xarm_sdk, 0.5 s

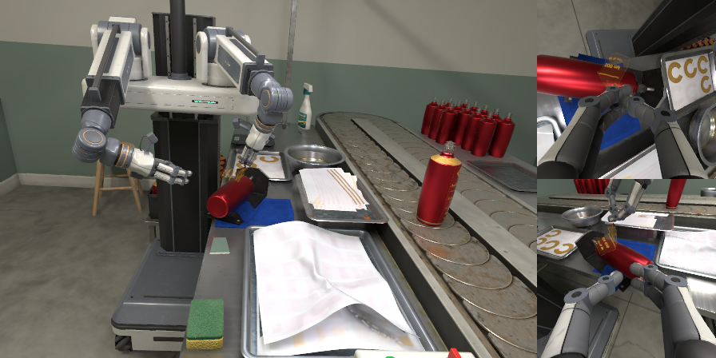R 423 99 153, -34 85 -40, 92 38 1, 10, tips 0 -14 146, 12 13 147, -12 13 146. L 322 269 167, -43 -30 -85, -89 29 35, 0, tips 0 -1 143, 12 0 146, -12 5 143. Camera 1325 284 529, -92 5 -38, 3 100 7
right.set_servo_cartesian([422.6, 98.9, 152.6, 178.8, -66.1, 113.5])
right.set_gripper_position(65)
right.move_thumb(0.0, -13.7, 145.6)
right.move_index(11.5, 12.7, 146.7)
right.move_middle(-11.5, 13.4, 146.5)
left.set_servo_cartesian([322.3, 269.5, 167.0, 157.8, -22.9, -99.1])
left.set_gripper_position(0)
left.move_thumb(0.0, -1.1, 143.0)
left.move_index(11.5, 0.1, 146.1)
left.move_middle(-11.5, 5.1, 143.4)

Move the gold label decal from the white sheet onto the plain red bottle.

right.set_servo_cartesian([422.7, 98.9, 152.6, 178.8, -66.0, 113.5])
right.set_gripper_position(71)
right.move_thumb(0.0, -14.0, 145.7)
right.move_index(11.5, 13.0, 147.0)
right.move_middle(-11.5, 14.3, 147.0)
left.set_servo_cartesian([308.7, 281.3, 141.4, 158.2, -23.5, -99.2])
left.move_thumb(0.0, -25.0, 125.7)
left.move_index(11.5, 23.5, 131.9)
left.move_middle(-11.5, 21.1, 133.1)
